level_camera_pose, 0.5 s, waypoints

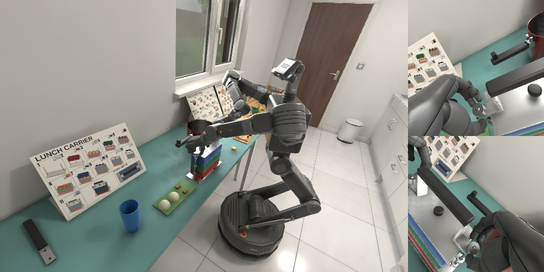R 132 571 964, -8 98 -16, -97 -4 23, 27, tips 14 26 123, 24 66 124, 5 69 125, -10 43 56, -22 42 51. L 9 574 785, 5 98 17, 88 4 -47, 29, tips 14 -24 124, 24 -69 125, 6 -68 124, -10 -42 60, -22 -40 55. Base. Camera 764, 4 51 86, 100 -9 0
R533643491492598484403496523027t500500500i500500500m500500500r500500500l500500500 L502644446505598517588504453029t500500500i500500500m500500500r500500500l500500500 B500500500

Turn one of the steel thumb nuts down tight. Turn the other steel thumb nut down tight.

R533643491496598483400496502029t500499501i500502501m501500500r500498506l501498505 L503644446502598517596503473030t501500500m500499500r500502506l501501504
